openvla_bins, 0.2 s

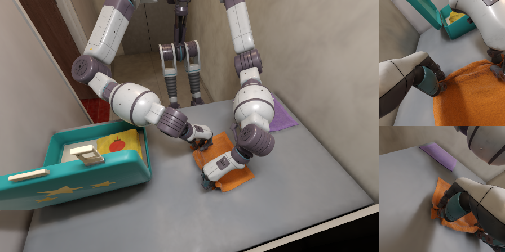R 41 91 787, -2 65 76, 95 -22 21, 0, tips 22 48 152, 30 68 154, 6 68 154. L 92 213 685, -1 64 77, 89 -35 30, 0, tips 23 -48 152, 31 -69 154, 6 -67 152. Base. Camera 690, 2 -65 -76

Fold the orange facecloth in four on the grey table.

127 128 128 128 128 128 0 128 128 128 128 128 128 128 128 128 127 128 128 128 128 128 0 128 128 128 128 128 128 128 128 128 128 128 128
